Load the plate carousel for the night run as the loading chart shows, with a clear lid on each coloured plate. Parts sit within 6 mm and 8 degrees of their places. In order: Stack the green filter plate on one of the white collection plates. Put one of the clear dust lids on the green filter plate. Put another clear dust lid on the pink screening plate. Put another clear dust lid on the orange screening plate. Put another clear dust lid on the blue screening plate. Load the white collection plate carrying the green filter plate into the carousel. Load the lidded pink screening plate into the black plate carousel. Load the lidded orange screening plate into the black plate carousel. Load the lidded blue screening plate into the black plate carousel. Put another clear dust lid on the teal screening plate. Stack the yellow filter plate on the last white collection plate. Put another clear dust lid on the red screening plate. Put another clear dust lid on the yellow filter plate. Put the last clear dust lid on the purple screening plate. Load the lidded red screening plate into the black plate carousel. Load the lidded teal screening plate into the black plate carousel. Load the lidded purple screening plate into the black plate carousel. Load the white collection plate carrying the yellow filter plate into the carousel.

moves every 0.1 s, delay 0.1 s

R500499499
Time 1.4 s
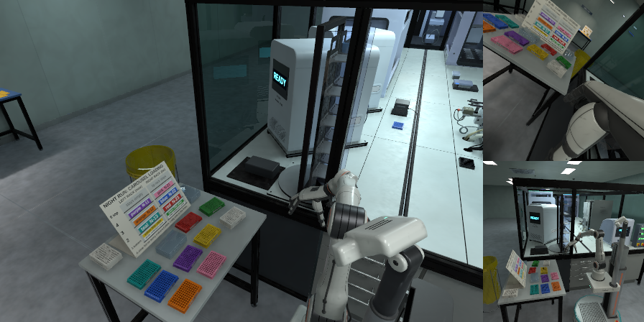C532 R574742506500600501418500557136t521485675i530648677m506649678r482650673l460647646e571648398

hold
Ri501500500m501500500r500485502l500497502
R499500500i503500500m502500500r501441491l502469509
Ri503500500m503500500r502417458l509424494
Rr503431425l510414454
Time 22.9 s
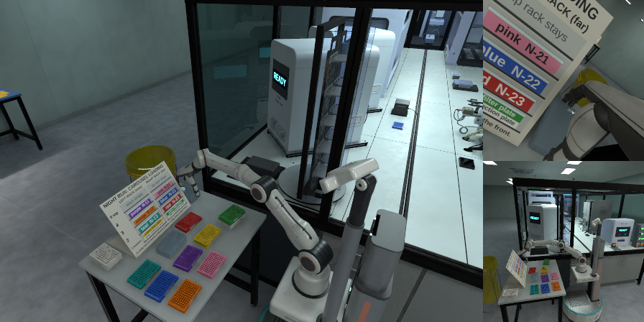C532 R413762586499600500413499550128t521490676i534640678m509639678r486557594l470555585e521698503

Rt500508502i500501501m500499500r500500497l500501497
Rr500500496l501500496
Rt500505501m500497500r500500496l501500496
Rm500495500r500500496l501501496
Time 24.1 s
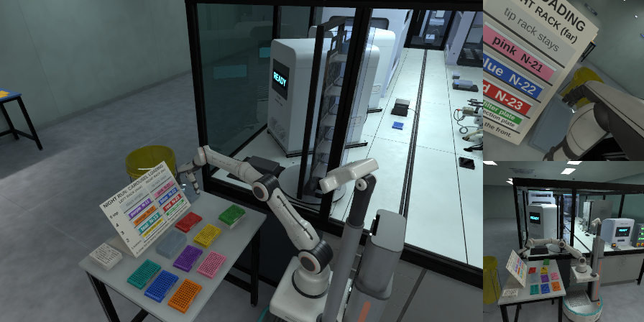C532 R418754584498600500420498560128t521492677i534642679m509641678r486559584l469558576e525690497

R536492478501523499500
R536498473500525498500
R535500472500525498500
R535499471500525498500
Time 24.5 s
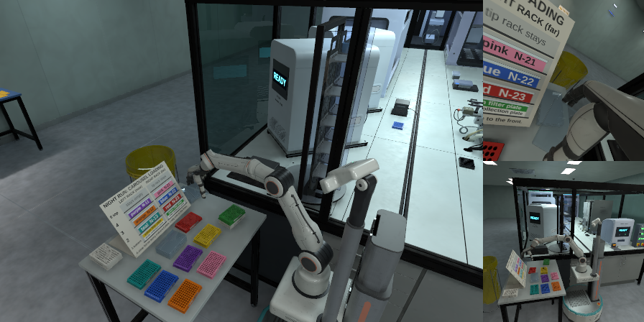C532 R434753573497600501448498585128t521492677i534642679m509641678r486559584l469558576e537674483

R535499471500525498500
R535499471500525497500
R535500471500525497500
R535500471500525497500
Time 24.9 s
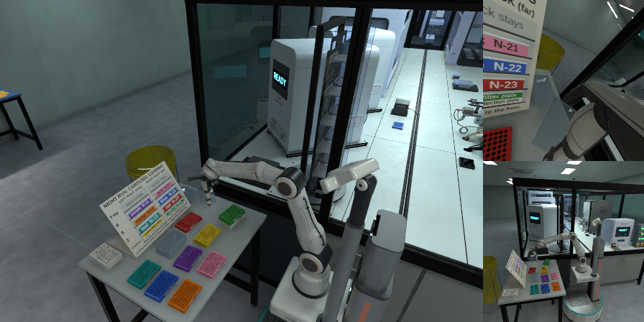C532 R449752561497600502484498599128t521492677i534642679m509641678r486559584l469558576e545667472

R535500471499525497500
R535500471499525498500
R535500471499526498500
R534499472499525497500
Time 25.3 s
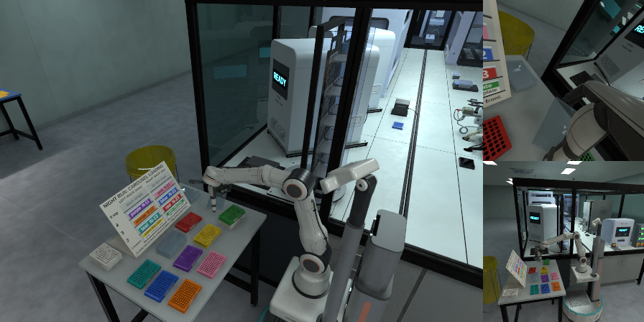C532 R464752549498600503523498597128t521492677i534642679m509641678r486559584l469558576e551664465

R531500473498523497500
R528501476498521498500
R524502480499518498500
R521502483499514498500
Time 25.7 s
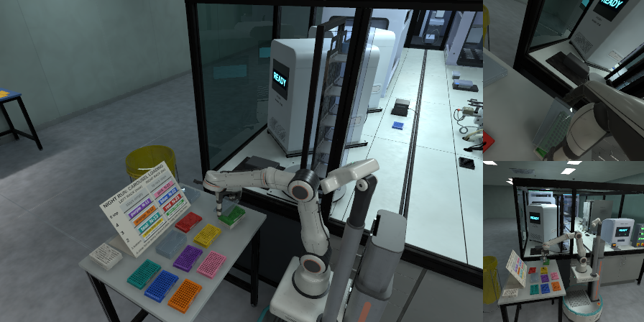C532 R477753539499600503552498585128t521492677i534642679m509641678r486559584l469558576e554663462

R517503486499511498500
R512504490498509499500
R508504494498506499500
R505503497499503499500
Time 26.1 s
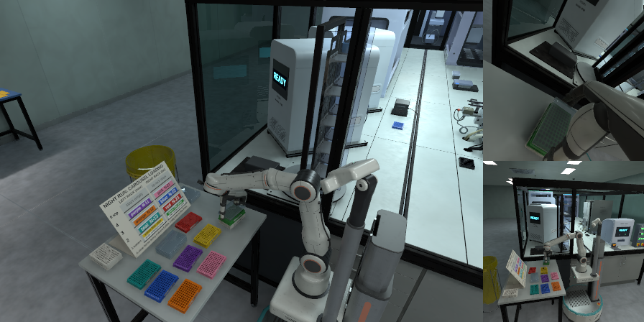C532 R482754534500600502563499578128t521492677i534642679m509641678r486559584l469558576e555663461

R502501498
hold
hold
hold
hold
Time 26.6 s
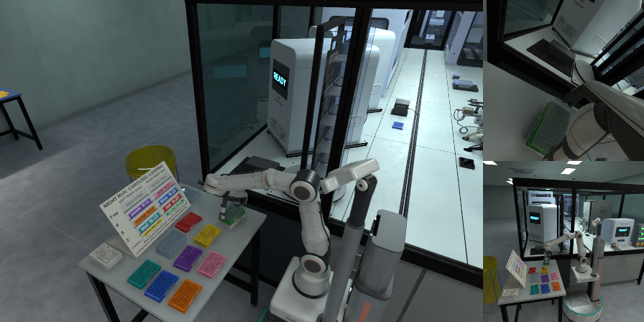C532 R483755534501600501564499577128t521492677i534642679m509641678r486559584l469558576e555663462

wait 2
Rt499504501r500501499
hold
R500501499502500500500
R499503499505500501500
R498503498506499502500
R499502498505499502500
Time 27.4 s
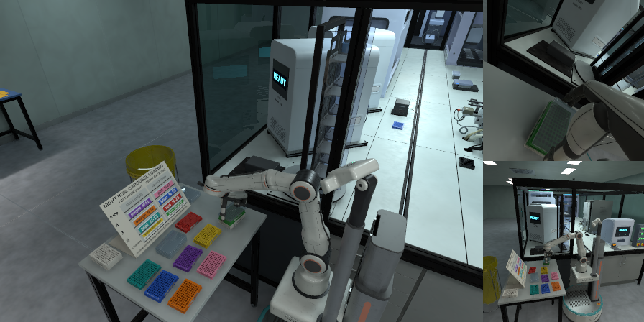C532 R482756534500600506563496577128t521492677i534642679m509641678r486559584l469558576e556663461

R500504499
R501506500
R501504501
R501501502
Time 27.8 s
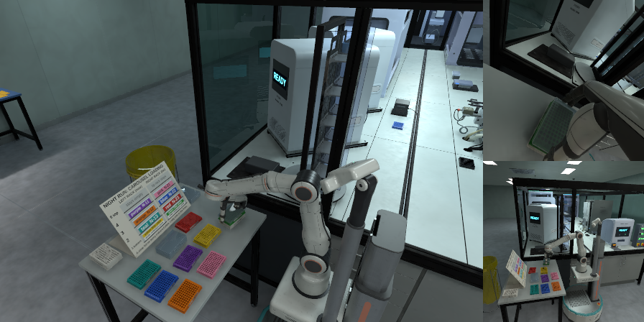C532 R481758533498600509563494577128t521492677i534642679m509641678r486559584l469558576e555663460

R500499504
R500499506
R500500505499500500500
R501501502498500499500
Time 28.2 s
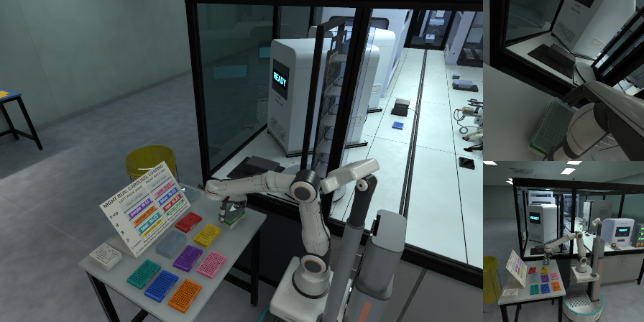C532 R481758535498600509563494577128t521492677i534642679m509641678r486559584l469558576e555663461

R500502501497500499500
R500503501496500499500
R501504501496500499500
R501503501497500499500
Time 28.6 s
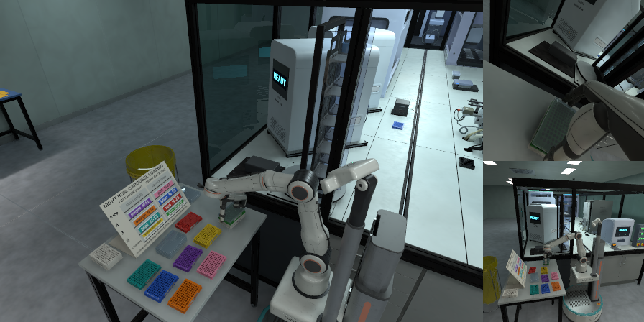C532 R481759536500600503563497578128t521492677i534642679m509641678r486559584l469558576e552664463

hold
hold
hold
R508500497
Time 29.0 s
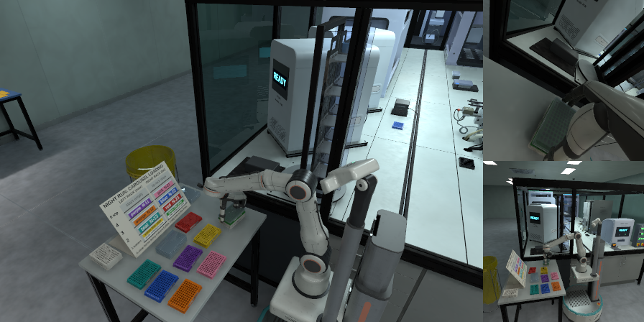C532 R481760536501600501563498578128t521492677i534642679m509641678r486559584l469558576e552664463

R516500493
R522499491
R524499491500499500500
R525499491500496500500
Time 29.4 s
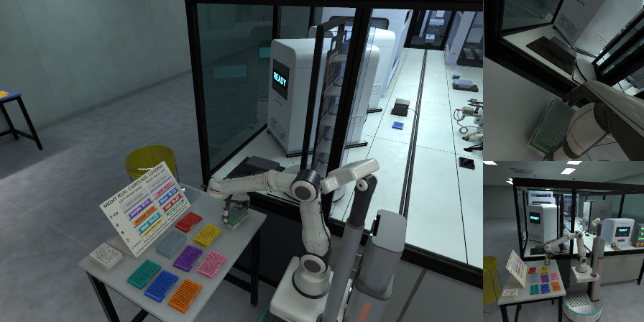C532 R489760533500600501562499578128t521492677i534642679m509640678r486559584l469558576e560662459

R524499491500494499500
R523500491500493499500
R523500491500492500500
R524499491500493500500
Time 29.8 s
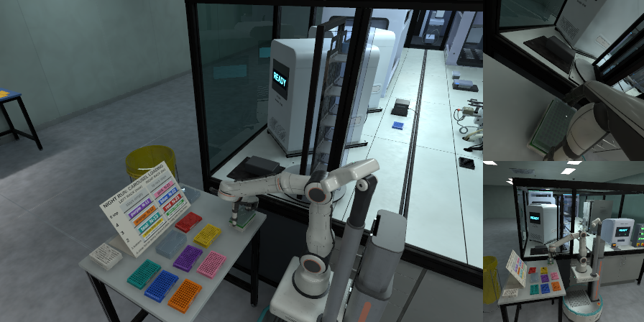C532 R498760529500600502555498584128t521492677i534642679m509640678r486559584l469558576e573661453

R524499491500495499500
R523500491
R521500492
R517499494
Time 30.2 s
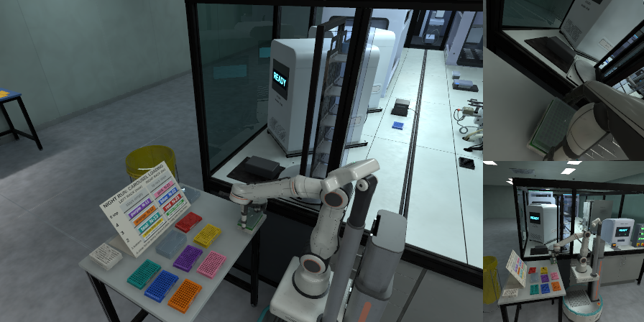C532 R509760525500600502549498587128t521492677i534642679m509640678r486559584l469558576e584661448

R513499495t501504501i500499500m500497500
R510500496
R507500497
R504500499
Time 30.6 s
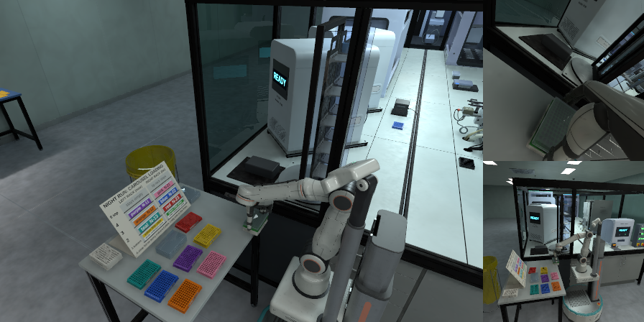C532 R514760523500600502549498587128t522492677i534642679m509640678r486559584l469558576e588662445

hold
hold
hold
hold
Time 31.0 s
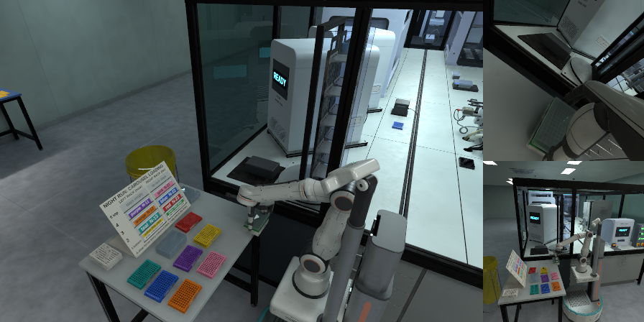C532 R514760523501600502550498587128t522492677i534642679m509640678r486559584l469558576e588662445

Rt499504501
R500500501
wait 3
Rt500502500m500499500
R500500500t500499500m500499500
Ri500501500m500501500
Rt500499500i500502500m500502500
Rt500499500i500503500m500503500
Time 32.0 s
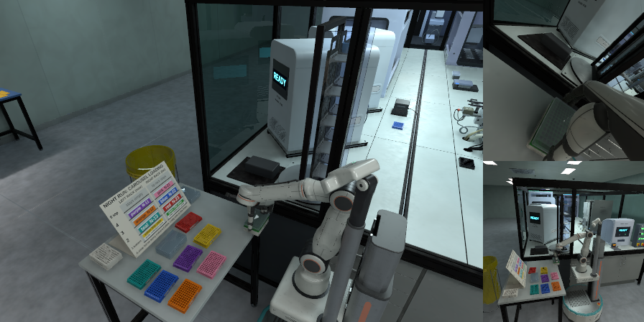C532 R514760523501600502550498587131t521490677i534643679m509641678r486559584l469558576e588662445

Ri500501500
Rm500502500r500500501
R500499500t500499500i500501500m500503500r500499503l500499502
R500493500t500499500l500500504
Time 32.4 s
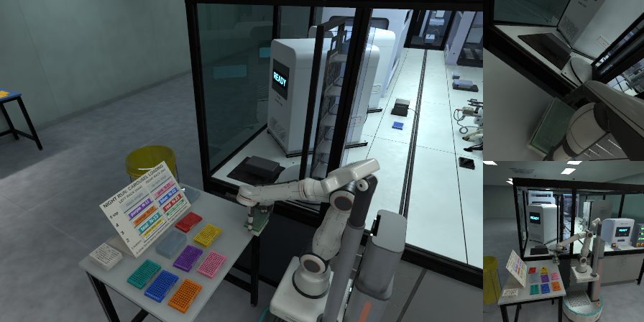C532 R514760523501600502550498587134t521488676i534643679m509644678r486559585l469558577e588662445

R500484500t500499500r500500503
R491481506499496501500t500498500i500502500m500502500r500500503l500500502
R475485517499488500500m500501500r500500503l500500502
R460493526500482500500i500501500r500500503l500500502
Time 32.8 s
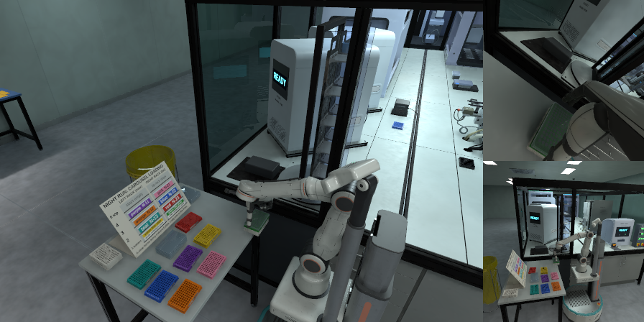C532 R507753528501600501539499592136t521487676i534645678m509647678r486559589l469557581e586662446

R452498531500479500500r500500503l501500502
R448499533500477501500r500500503
R448500533501476502500i500501500r500499502l501499501
R448499533501476502500r500499502l500499501
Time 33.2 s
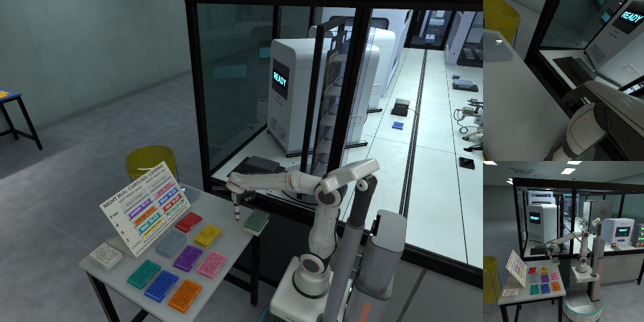C532 R487753540502600500509500600136t521486676i534647678m509647678r486558592l469557583e572661454

R447499533501476502500l500499501
R447499534501477503500l501499501
R448499534501477503500l501499501
R448499534501476503500
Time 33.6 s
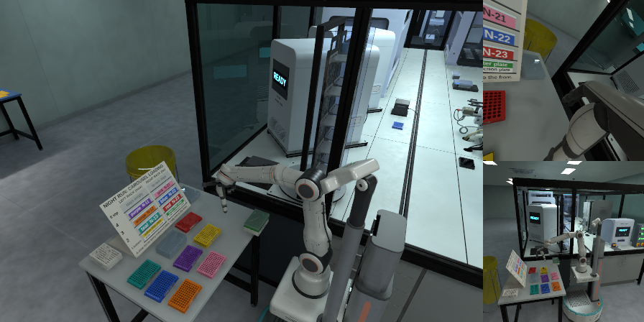C532 R463753554502600500473501596136t521486676i534645678m509647678r486557594l470556584e557663465

R448499534501476503500l500500501
R448499534501477503500
R449499534501477503500
R450499533501478503500
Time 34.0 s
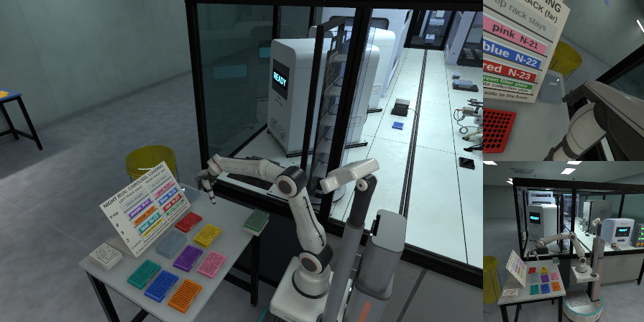C532 R440753569502600500440502580136t521486676i534645678m509647678r486557594l470556585e541671480

R453499531501480504500
R458500527501481504500
R464502524501484503500
R469505521500487503500
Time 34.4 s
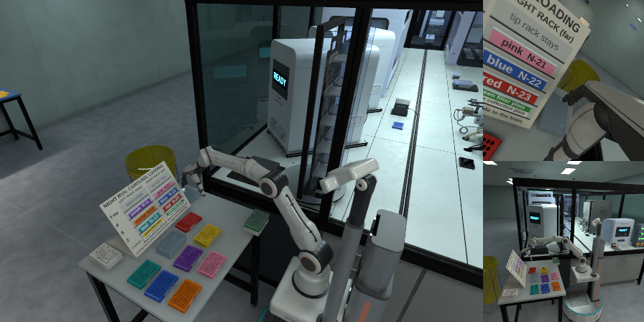C532 R421753581501600500420501560136t521486676i534645678m509647678r486557594l470556585e527687495

R476508515500490503500
R484509510500493503500
R491508506501496502500
R497506503
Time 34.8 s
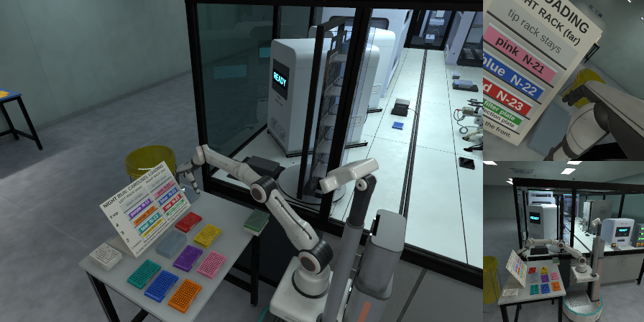C532 R413757586500600500413500550136t521486676i534645678m509647678r486557594l470556585e520699503

hold
R501499500500500501500
hold
hold
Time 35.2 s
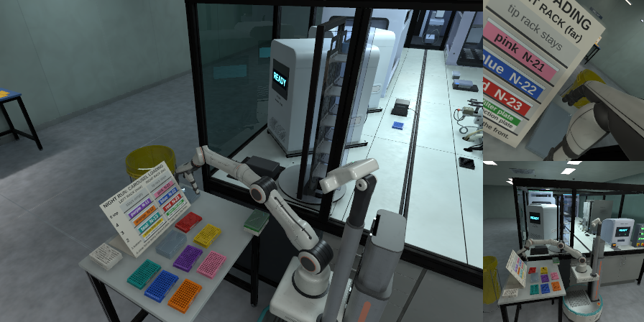C532 R413758586499600501413499550136t521486676i534645678m509647678r486557594l470556585e520699503

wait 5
R501499498
hold
hold
hold
